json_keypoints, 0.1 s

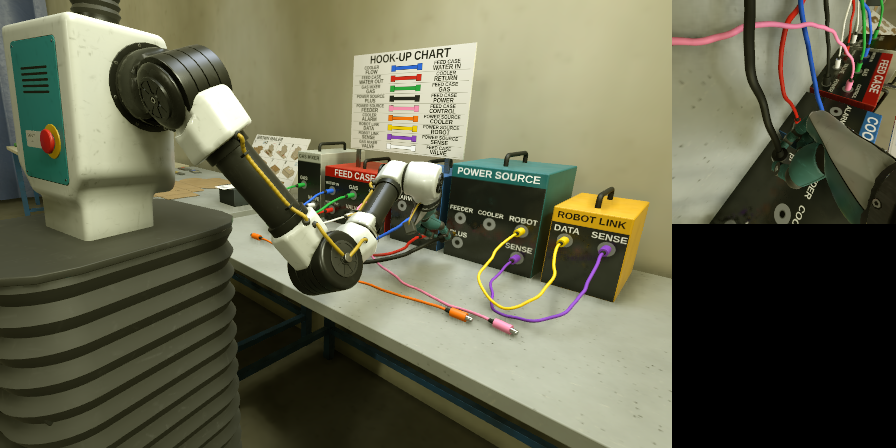R 591 -403 86, 63 -50 -60, 38 87 -32, 9, tips 15 30 124, 15 64 126, 7 45 62, -10 43 56, -22 42 51. Base. Camera -338 -665 377, 82 51 -28, 53 -84 3
{"arm": {"points": [515.7, -342.9, 158.7, 585.1, -415.3, 91.2, 596.4, -389.8, 81.8], "thumb": [15.0, 29.9, 124.0], "index": [15.4, 63.6, 125.6], "middle": [6.8, 44.9, 62.5], "ring": [-10.0, 43.3, 55.6], "little": [-21.6, 41.5, 51.1]}, "base": [0.0, 0.0, 0.000]}

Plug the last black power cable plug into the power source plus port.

{"arm": {"points": [540.3, -354.4, 141.4, 613.7, -413.0, 65.9, 618.5, -394.8, 59.2], "thumb": [19.5, 64.1, 108.8], "index": [22.2, 28.1, 108.3], "middle": [6.8, 44.9, 62.4], "ring": [-10.3, 42.8, 55.7], "little": [-21.1, 41.1, 51.6]}, "base": [0.1, -0.1, 0.000]}
